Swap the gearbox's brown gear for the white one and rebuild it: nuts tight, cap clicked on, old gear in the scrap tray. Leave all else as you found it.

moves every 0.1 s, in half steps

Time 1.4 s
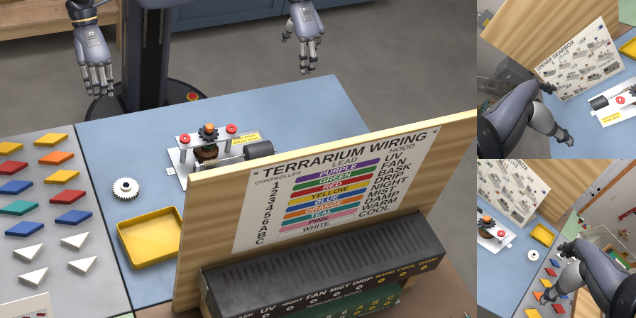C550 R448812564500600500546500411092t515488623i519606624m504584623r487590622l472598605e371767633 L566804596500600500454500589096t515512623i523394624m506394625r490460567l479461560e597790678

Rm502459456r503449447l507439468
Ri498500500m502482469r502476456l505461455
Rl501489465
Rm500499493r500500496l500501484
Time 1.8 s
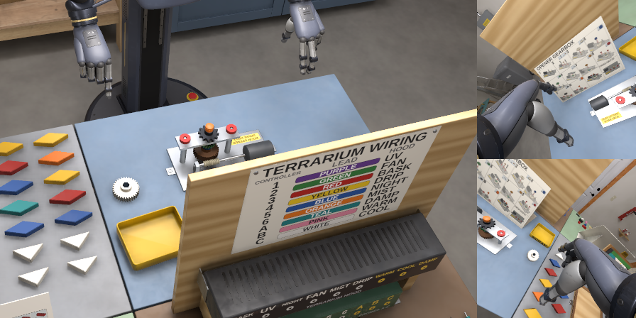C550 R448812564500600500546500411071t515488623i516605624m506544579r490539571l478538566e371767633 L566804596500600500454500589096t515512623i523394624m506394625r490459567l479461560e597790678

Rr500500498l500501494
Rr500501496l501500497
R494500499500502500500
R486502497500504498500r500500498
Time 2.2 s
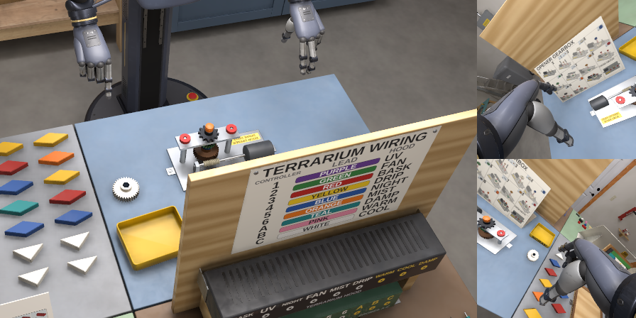C550 R447812564500600500545500411072t515488623i516605624m506543575r490540567l479539560e371767633 L566804596500600500454500589096t515512623i523394624m506394625r490459567l479461560e597790678

R480502496501508496500r500500499
R472504496501510494500
R466506495502512492500e479524512
R462510494504514491500e477528513
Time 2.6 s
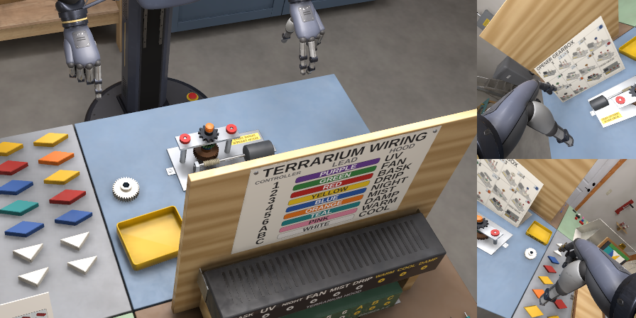C550 R443813563504600501540499408072t515488623i516605624m506543575r490540566l479539560e367772635 L566804596500600500454500589096t515512623i523394624m506394625r490459567l479461560e597790678

R461514493504514491500e475536513
R462520494506514489500e475542511
R464524494507516487500
R470528496507516485500
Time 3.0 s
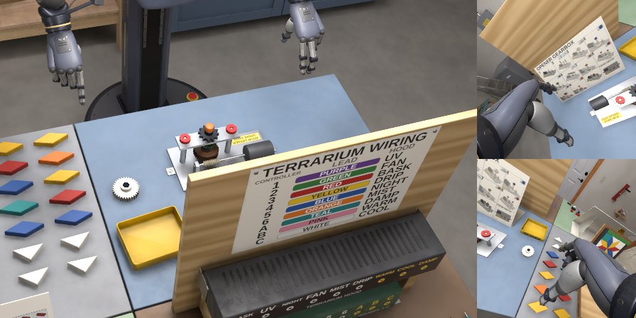C550 R435816562512599504530500405072t515488623i516605624m506543575r490540566l479539560e361781637 L566804596500600500454500589096t515512623i523394624m506394625r490459567l479461560e597790678

R478534497509514486500e482564498
R490540498511512486500e487566493
R503542497511510486500e495568485
R519542498511506486500e501568478
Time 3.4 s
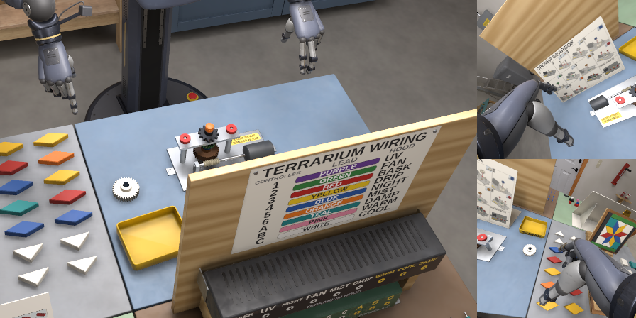C550 R432824561524597509520504402072t515488623i516605624m506543575r490540566l479539560e358796636 L566804596500600500454500589096t515512623i523394624m506394625r490459567l479461560e597790678

R533542499511504486500e511566468
R549538501511500488500e519568459
R563532502510496492500e529564451
R575526502510494494500e541550444
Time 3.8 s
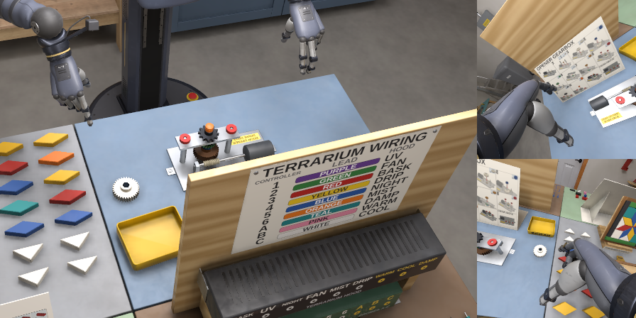C550 R440832561534593517519511402072t515488623i516605624m506543575r490540566l479539560e362810628 L566804596500600500454500589096t515512623i523394624m506394625r490459567l479461560e597789678

R587518505507492495500e548538441
R592508508504490499500e552528442
R594500512502488502500e558516441
R593496516499486506500e562502442
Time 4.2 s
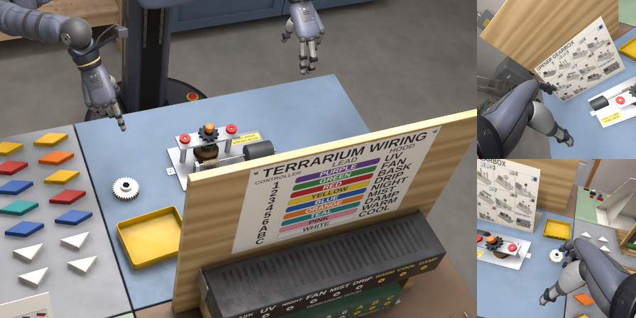C550 R462835563533591524527515405072t515488623i516605624m506543575r490540566l479539560e374816615 L566804596500600500454500589096t515512623i523394624m506394625r490459567l479461560e597789678

R590492518496488509500e559490445
R586486519494488511500e563478448
R579482522493488513500e561472454
R571478522489490514500e560464460
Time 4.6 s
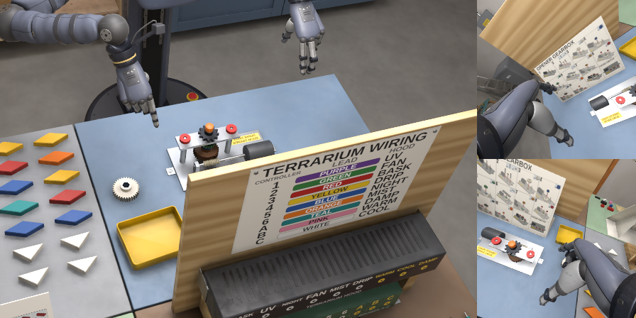C550 R478834567525594524534514407072t515488623i516605624m506543575r490540566l479539560e388812603 L566804596500600500454500589096t515512623i523394624m506394625r490459567l479461560e597789678

R563478520487492513500e559460466
R553476518486494515500e553456473 Le500498500
R546478516484496515500e550456478
R538478514485496513500e542456485
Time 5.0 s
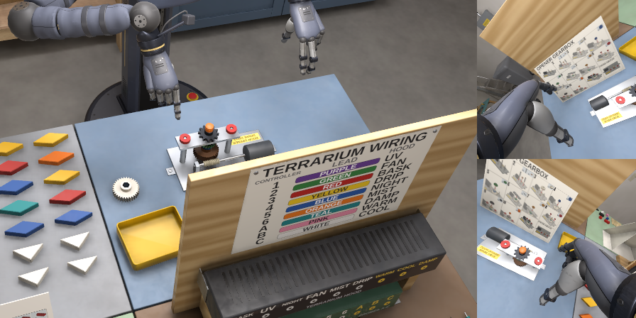C550 R492828571511598514538509408072t515488623i516605624m506543575r490540566l479539560e400803597 L566804596500600500454500589096t515512623i523394624m506394625r490459567l479461560e597789678

R532480511485496511500e537456490
R525482508487498512500e532460493
R519484506488500510500e528464496
R515486505490500508500e523472497
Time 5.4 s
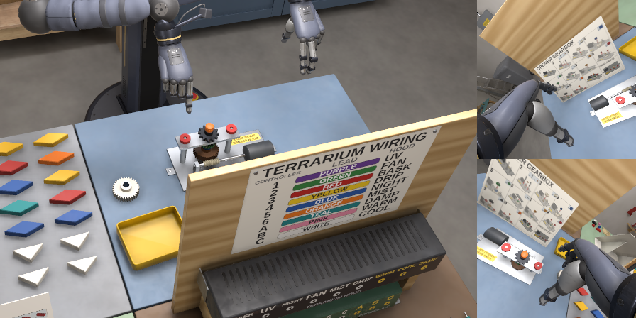C550 R497825572503600504539503408072t515488623i516605624m506543575r490540566l479539560e407794595 L566804596500600500454500589096t515512623i523394624m506394625r490459567l479461560e597789678

R509490504493500505500e515480499
R505494503495500503500
R502496500
hold
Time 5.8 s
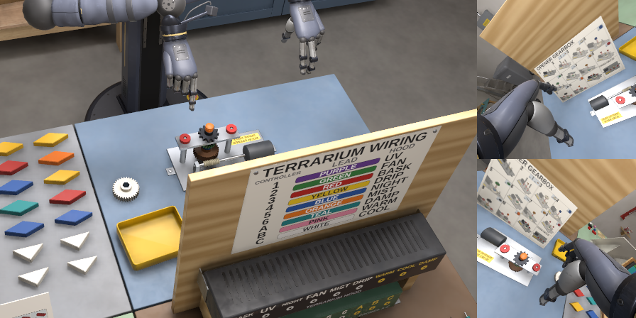C550 R498823573500600500539500408072t515488623i516605624m506543575r490540566l479539560e409791595 L566804596500600500454500589096t515512623i523394624m506394625r490459567l479461560e597789678

hold
R504504501t500501500i500499500 L503500503
R518518500t500509501i500491501 L524500513
R537536498t500512501i500488501 L546500524
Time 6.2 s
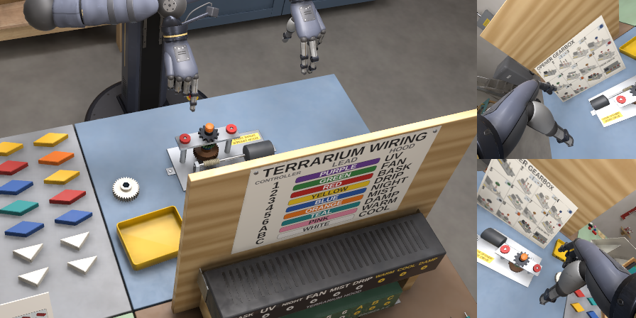C550 R499824572500600500539500408070t515489623i516604624m506543575r490540566l479539560e411792595 L566804597500600500454500589096t515512623i523394624m506394625r490459567l479461560e599790680

R556554496t500514500i500484496 L555500529
R564566496t500512494i500486489 L548500523
R559572494t500513487i500486483 L526500512
R544570493t501511484i501490487 L505500503
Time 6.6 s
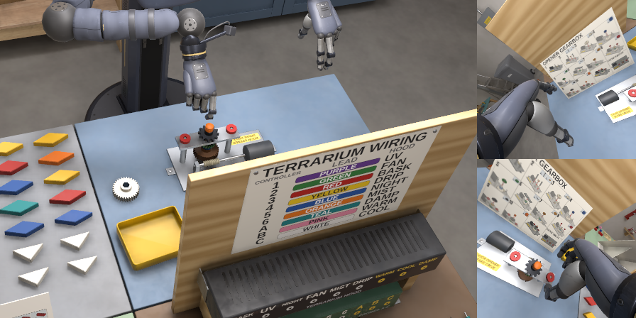C550 R513838571500600500539501408039t515509619i516581614m506543575r490540566l479539560e422798592 L577804602500600500454500589096t515512623i523394624m506394625r490459567l479461560e603792686

R528558496t501510488i501490494e528520496
R515544499i500497499
R506522501i501496500
Rt500505499i500498500
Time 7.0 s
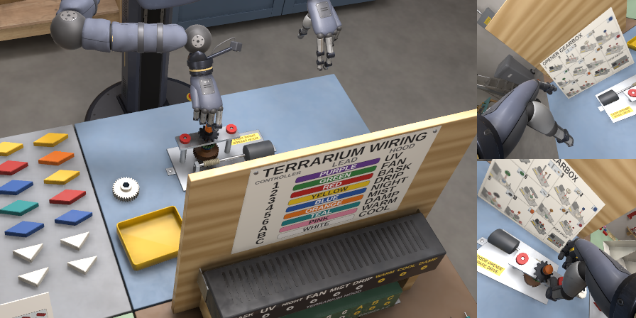C550 R517848571500600500539501408025t516518607i516573608m506543575r490540566l479539560e426801591 L577804602500600500454500589096t515512623i523394624m506394625r490459567l479461560e603792686

Rt500506499i501493498m500500499r500500499l500500499
Rt500502500i500499500r500501500
R500502500t500503499i501495498r500500499
R502520500t500499500i499502500r500500501
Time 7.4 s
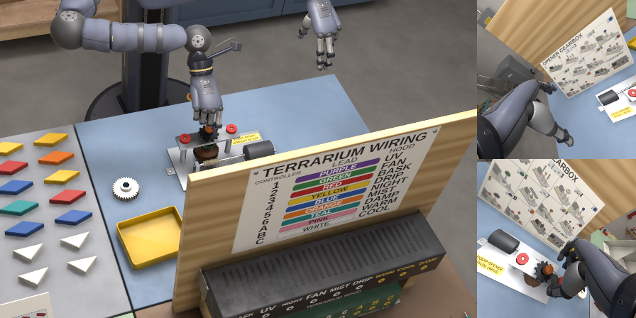C550 R517848571500600500539500408019t516522606i517569607m506543574r490540566l479539559e426802591 L577804602500600500454500589096t515512623i523394624m506394625r490459567l479461560e603792686

R502540502t501500500i500502500m500500501
R500544502
R500536500
R500520500
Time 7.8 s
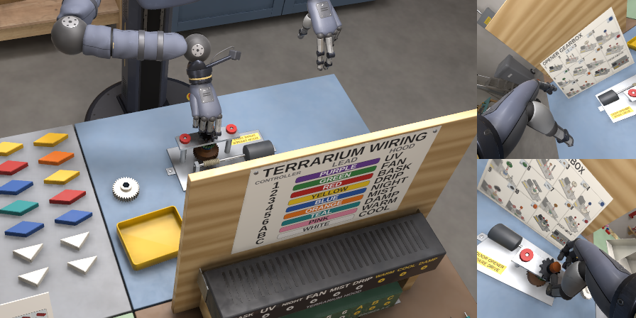C550 R517856571500600500539500408019t517523606i517571607m506543575r490540567l479539559e426806591 L577804602500600500454500589096t515512623i523394624m506394625r490459567l479461560e603792686

hold
hold
Rt500504500i500496500
Rt500505500
Ri500496500
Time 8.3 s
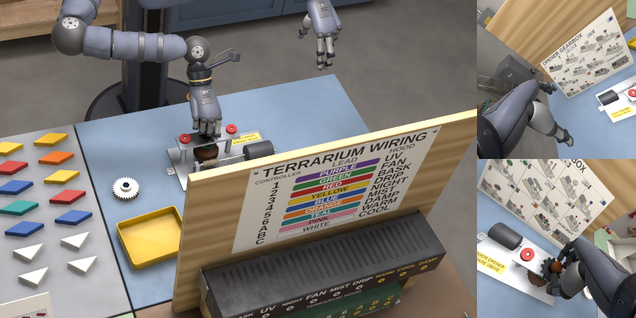C550 R517857571500600500539500408015t517525606i517568607m506543575r490540567l479539559e426806591 L577804602500600500454500589096t515512623i523394624m506394625r490459567l479461560e603792686

Rt500503500i500496500
Ri500496500
Rt500502500i500495500
Rt500502500i500495500
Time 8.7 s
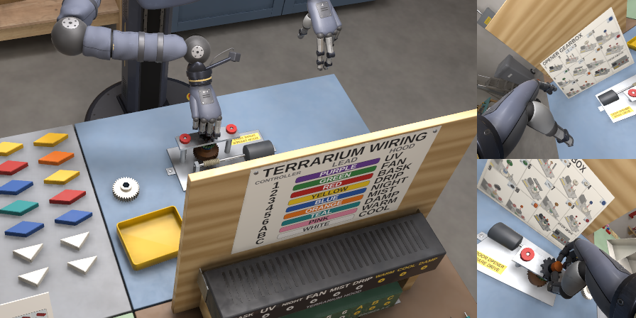C550 R517857571500600500539500408010t517529606i518565608m506543575r490540567l479539559e426806591 L577804602500600500454500589096t515512623i523394624m506394625r490459567l479461560e603792686

Rt500503500i500501500
Rt500499500i500499500r500500499
Rt501510495i502489494m500500498r500501498l500500499
Rt503520489i505478487m500500497r500500497l501500497
Rt504527483i506474481m500500497r500500497
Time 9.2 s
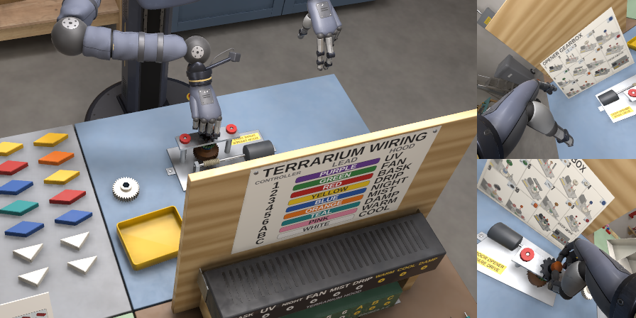C550 R517857571500600500539500408007t517531606i518563608m506543572r490540564l479539557e426806591 L577804602500600500454500589096t515512623i523394624m506394625r490459567l479461560e603792686

Rt504527484m500500497r500500497l501501497
R500496502i506474482m500500497r500500497
R500490502t503522488i505477486m500500497r500500497l500500498
R500486500t502517490i504480488m500500497r500500497l500500498
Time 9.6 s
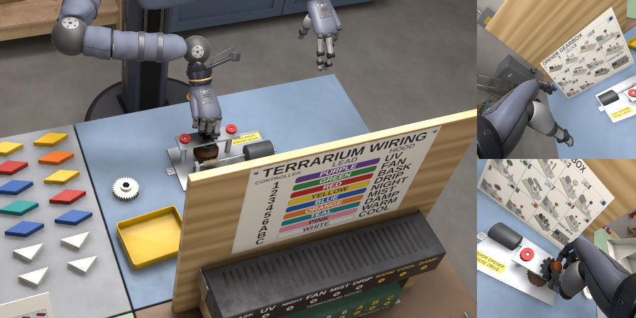C550 R517856571500600500539501408007t517532607i518563609m506543569r490540561l479540555e426806591 L577804602500600500454500589096t515512623i523394624m506394625r490459567l479461560e603792686

R500482500t502516490i504481488m500500497l500500498 L500498502
R500478502t503520488i505479486m500500497r500501497l500501498
R500488502t502520489m500500497l500501498
R500496500t501515492i503483490m500500497r500501497l500501498
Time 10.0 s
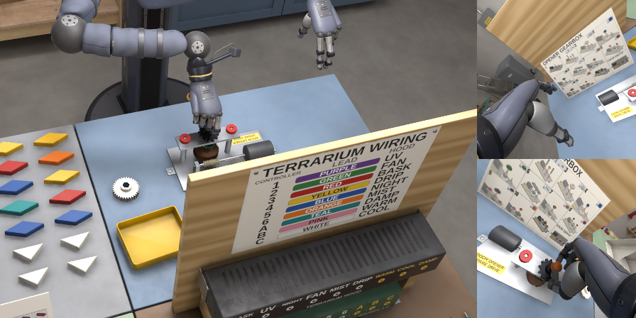C550 R517853571500600500539500408007t518531606i518563609m506543565r490541558l478541552e426805591 L577804602500600500454500589096t515512623i523394624m506394625r490459567l479461560e603792686

Rt501513494i503486492
Rm500501498r500501499l500501499
Rr499502499
R500498500
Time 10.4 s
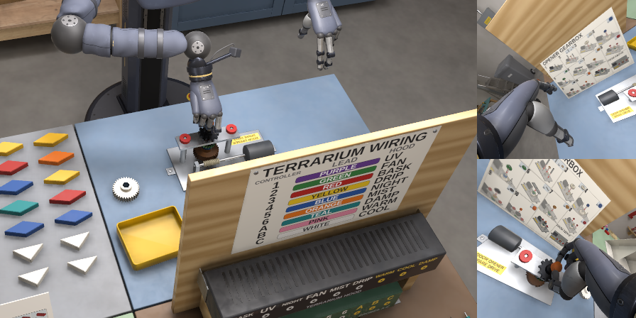C550 R517853571500600500539500408007t517531607i519563609m506544562r490542556l478542551e426805591 L577804602500600500454500589096t515512623i523394624m506394625r490459567l479461560e603792686

R500492500t502510495i501489494m500501500
R496484499t502508496i501490495
R480480498t501506497i501492496
R458484497e456488505
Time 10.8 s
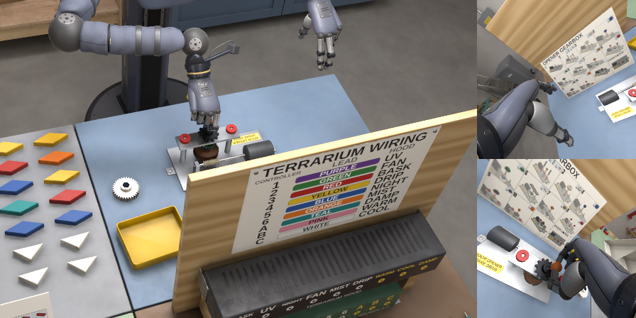C550 R515850571500600500539500408008t518531606i518563609m506545563r490543556l478542551e424804591 L577804602500600500454500589096t515512623i523394624m506394625r490459567l479461560e603792686

R428500492t500505498i501493496e426494510
R406516490t500504498i501494496
R398530490i501494497
R400540490
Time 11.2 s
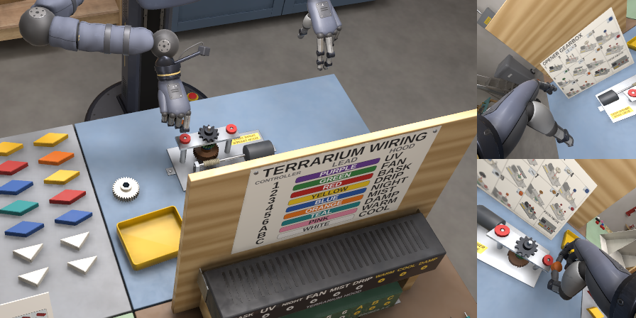C550 R494854569500600500539500408008t518531606i518563608m506545563r490543556l478542551e406805595 L577804602500600500454500589096t515512623i523394624m506394625r490459567l479461560e603792686

R404548491
R406552490t500503498
R410560490e418516546
R416568492e431510544
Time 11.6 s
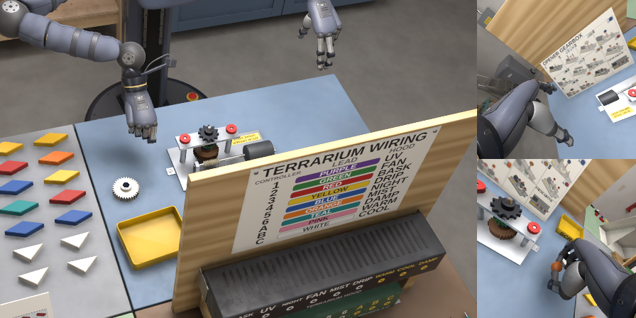C550 R474867567500600500539500408008t519531606i518563608m506545563r490543556l478542551e387809604 L577804602500600500454500589096t515512623i523394624m506394625r490459567l479461560e603792686

R426574494
R440578495
R462572496
R480558498
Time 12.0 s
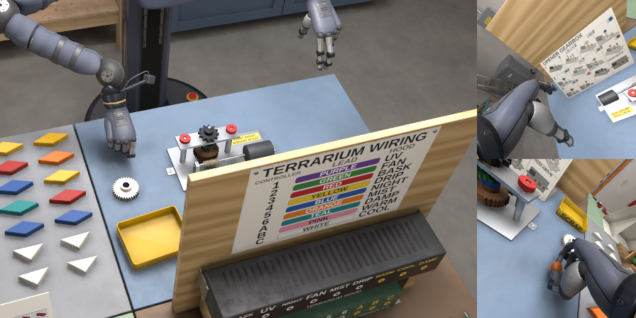C550 R463882565500600500539500408008t519531606i518563608m506545563r490543556l478542551e378813610 L577804602500600500454500589096t515512623i523394624m506394625r490459567l479461560e603792686

R492544500
R498530500
R502516500
Rt499504499
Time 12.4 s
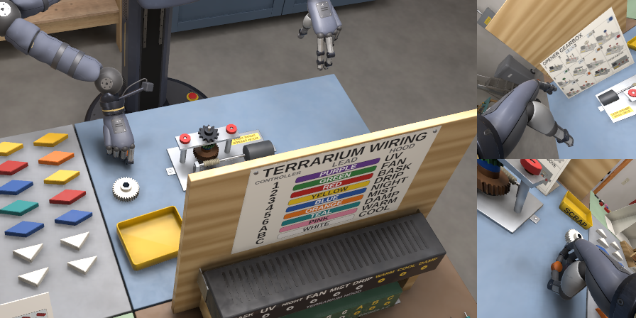C550 R463888565500600500539500408008t519531606i518563608m506545563r490543556l478542551e378815610 L577804602500600500454500589096t515512623i523394624m506394625r490459567l479461560e603792686

Ri501493497
Rt499505498
Rt500504498i501495497
Rt500501499i500498499
Rt500499500i500501500
Rt500497500i500502500
